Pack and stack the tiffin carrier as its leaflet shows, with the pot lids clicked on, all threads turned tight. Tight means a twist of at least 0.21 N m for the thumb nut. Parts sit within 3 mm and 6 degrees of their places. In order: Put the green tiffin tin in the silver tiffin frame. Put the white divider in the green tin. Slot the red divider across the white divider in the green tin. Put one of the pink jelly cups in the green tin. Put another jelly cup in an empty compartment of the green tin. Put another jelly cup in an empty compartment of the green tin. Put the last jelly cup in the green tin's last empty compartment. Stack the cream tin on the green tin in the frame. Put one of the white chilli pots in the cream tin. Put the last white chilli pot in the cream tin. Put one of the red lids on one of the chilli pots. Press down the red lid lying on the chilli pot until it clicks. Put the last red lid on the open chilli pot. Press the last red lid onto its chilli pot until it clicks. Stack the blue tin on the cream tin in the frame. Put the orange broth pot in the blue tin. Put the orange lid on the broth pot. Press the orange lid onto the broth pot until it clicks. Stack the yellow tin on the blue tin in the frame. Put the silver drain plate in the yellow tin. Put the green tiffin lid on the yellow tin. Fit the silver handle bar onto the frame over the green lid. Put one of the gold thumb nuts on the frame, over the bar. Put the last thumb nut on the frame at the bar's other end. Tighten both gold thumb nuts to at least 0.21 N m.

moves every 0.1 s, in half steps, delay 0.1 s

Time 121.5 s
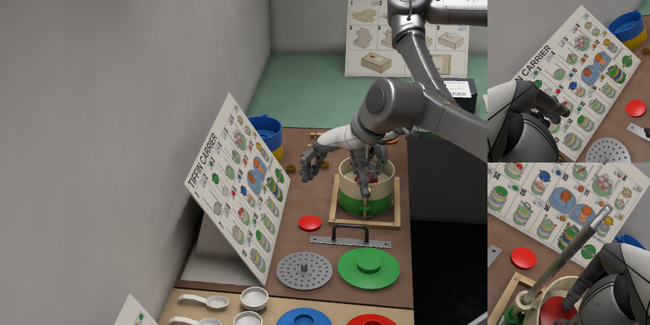C532 R563715560498600500407498536004t516536634i517565635m507547580r489544571e600638635 L537677499500600500580500440104t509510633i525388635m506387635r489387631e610625411

R503502503i499506501
R501496502
R501494502t499496501
R504492502i499501500
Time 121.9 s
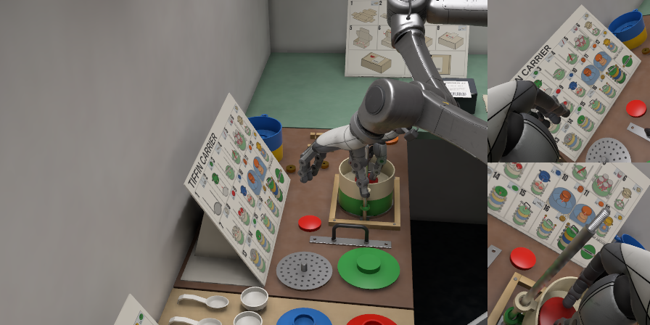C532 R563715560499600500407499536007t516535635i516569636m507547580r489544571e600638635 L537677499500600500580500440104t509510633i525388635m506387635r489387631e610626411

R504492502i500498500
Rt500501499i500497500
hold
Rt500502499
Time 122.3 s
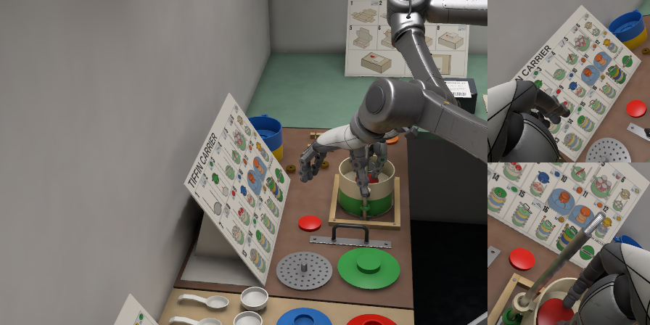C532 R563714560499600500407499536007t516534634i516567636m507547580r489544571e600637635 L537677499500600500580500440104t509510633i525388635m506387635r489387631e610625411

hold
R503502500
R503504500
R503506503
R503506503
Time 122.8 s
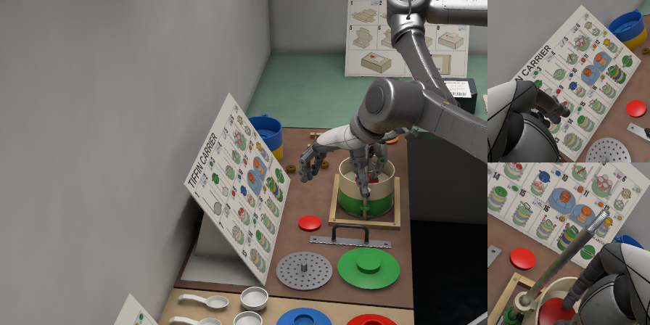C532 R563715560499600500407499536006t516534634i516567636m507547580r489544571e600638635 L537677499500600500580500440104t509510633i525388635m506387635r489387631e610625411

R501510502
R501514502e497504497
R503516503
R503518503i500500499
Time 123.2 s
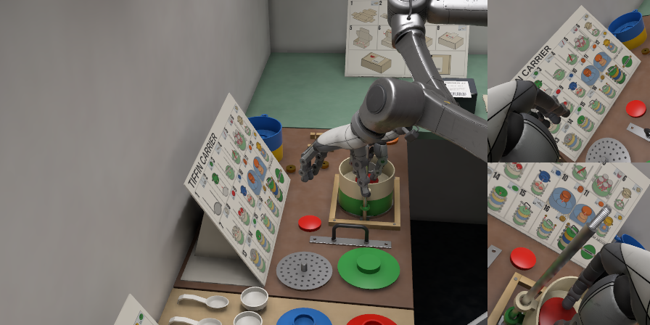C532 R563715560498600500407498536006t516534634i516567636m507547580r489544571e600638635 L537677499500600500580500440104t509510633i525388635m506387635r489387631e610625411

hold
hold
R503512503
R501508502t500504499i501495499m500500499r500500499
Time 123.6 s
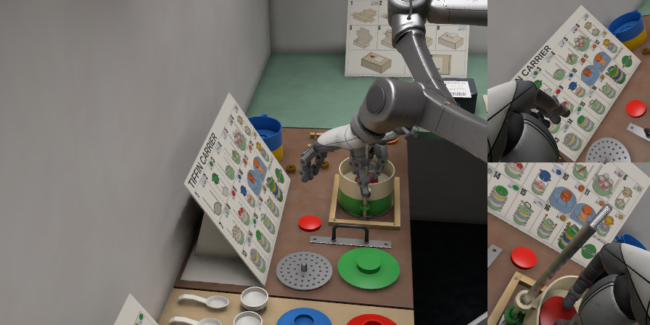C532 R563716560499600500407499536005t516535634i517567635m507547580r489544571e600638635 L537677499500600500580500440104t509510633i525388635m506387635r489387631e610626411

R503502503t501510497i502490497m500500496r500500497
R503496503t501514496i502487496
R503490503t500511497i501492497m500500497r500500497
R501486502t498491502i498509503m500500502r500500503
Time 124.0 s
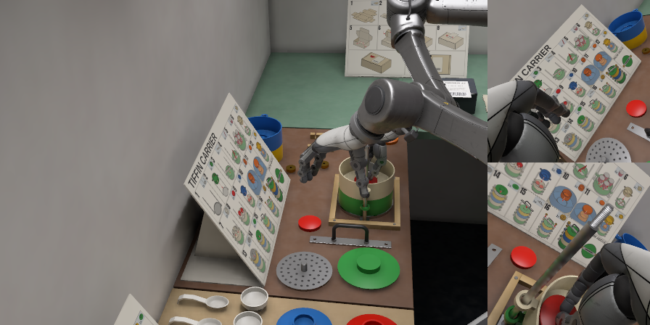C532 R563715560499600500407499536000t518544632i518557632m507547576r489544568e600637635 L537677499500600500580500440104t509510633i525388635m506387635r489387631e610626411

Rt498490503
hold
Rm500500502
hold
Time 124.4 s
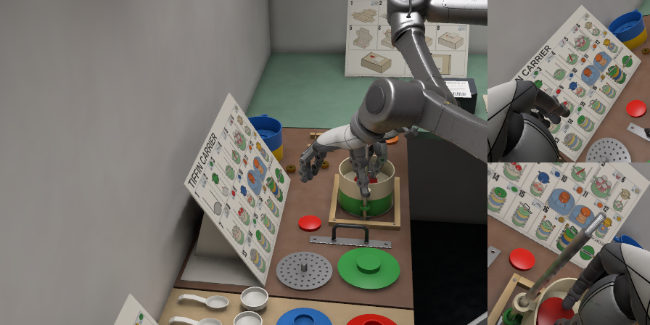C532 R563714560499600500407499536006t516534634i517566635m507547580r489544572e600637635 L537677499500600500580500440104t509510633i525388635m506387635r489387631e610625411

R504498502
Li499500500m500507500r500502500
Li496500500m499528494r499521500
Li493500500m499554474r499555485
Li493500500m500556451r500563458
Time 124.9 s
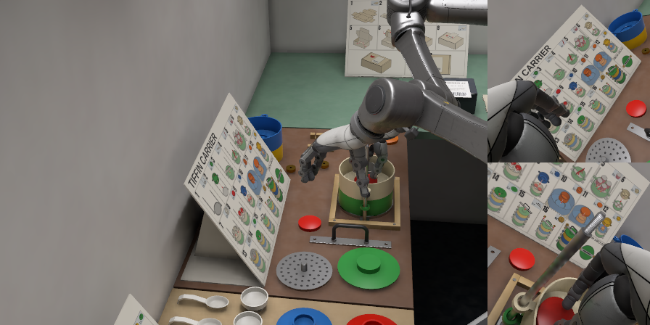C532 R563714560499600500407498536006t516534635i517566635m507547580r489544572e600637635 L537677499500600500580500440097t509510633i522387635m506406633r488400632e610625411

Lm501535457r501545444
Lm501512475r502517456
Lm501503492
Lm500500494
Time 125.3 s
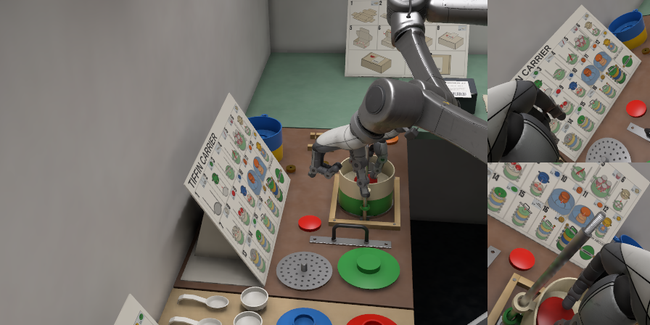C532 R563714560499600500407499536006t516534635i517566635m507547580r489544572e600637635 L537677499500600500580500440074t509510633i517388634m506453586r489457578e610625411

Lm500500495r500500498
hold
hold
hold
hold
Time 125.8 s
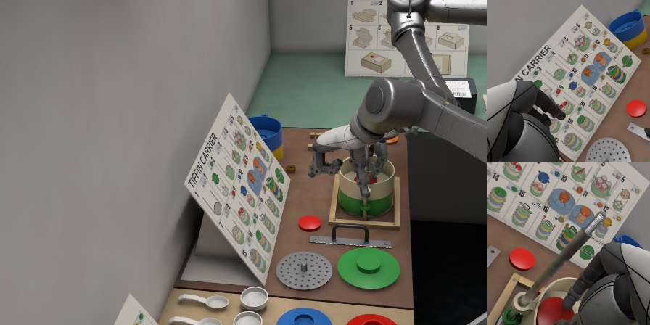C532 R563714560499600500407499536006t516534635i517566635m507547580r489544572e600637635 L537677499500600500580500440074t509510633i517388634m507453580r489457571e610625411

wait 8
R501482502 L500506513t501495501i500508502
R501464504 L496514527t501492501i499511502
R492450519500498500500 L490526539t502489501i500514501
R483444540500494500500e520458540 L487536547t502489500i500510500
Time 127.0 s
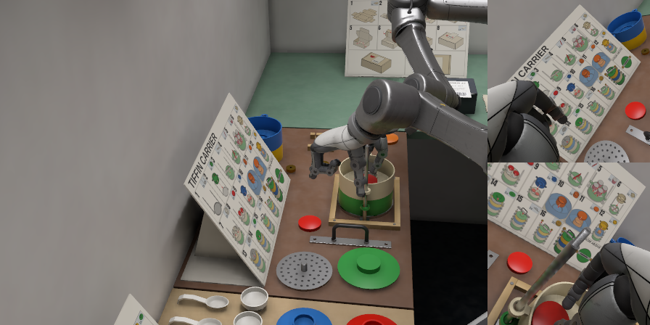C532 R562708562499600501407498535006t516534635i517566635m507547580r489544572e602633637 L536680504500600500580500440060t510502634i516399636m507453580r489457571e605628414

R475442562500488500500e534452563 L485546554500504500500t501491500i500502500
R474442578500484500500e545456577 L484552560501508502500t501498500i500502500
R476446587500480500500e554466585 L484556562500512503500t501498500
R480448592500478500500e563466586 L487558563500518503500t500493500i500508500m500500499r500499499
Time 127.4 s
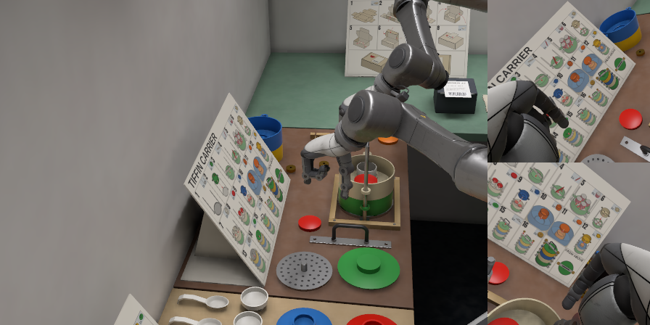C532 R556696577499600501403498525006t516534635i517566635m507547580r489544572e611623653 L532692516500600500576500436050t511495634i516404636m507453580r489457571e596637422

R486452597499476498500 L485558564501524502500t500501500i500499500m500499500r500499500
R493454599499474498500 L488558564501528502500t500499500i500501500m500500501
R502460600500474500500 L491556567503526503500t500502500i500497500m500500501r500500501
R507462600500474500500e587478571 L492554569503524503500e463536556
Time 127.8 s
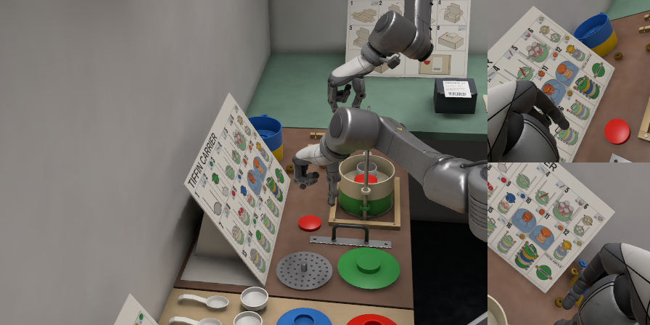C532 R554687597499600500400499506006t516534635i517566635m507547580r489544572e628618671 L529705530500600501563501422048t511493634i516406636m506453581r489456571e588646432

R516466601500474500500e589480564 L492556566501518502500
R523470600500476500500e591482557 L492556563501512502500
R530476600500478500500e593482550 L496562558501506502500
R534478599499480498500 L498564548
